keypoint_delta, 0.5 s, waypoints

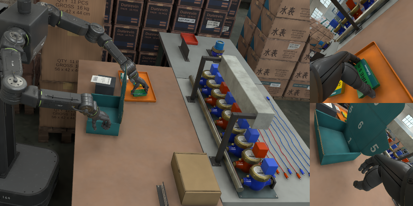R -75 1086 1354, 0 100 1, 77 0 64, 30, tips 12 18 104, 17 60 105, 4 61 105, -10 61 103, -24 63 92. L 116 1190 1872, 0 100 0, -92 0 -39, 81, tips 13 10 103, 17 -86 105, 4 -84 105, -10 -84 102, -23 -80 90. Base. Camera 2053, 10 55 83, 98 -18 0

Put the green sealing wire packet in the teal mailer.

R500500500t500499500i500501501m500500500r500500500l500500500 L485411481509500516492499483t499486503i500506502m500504500r500502500l500499500 B500500500
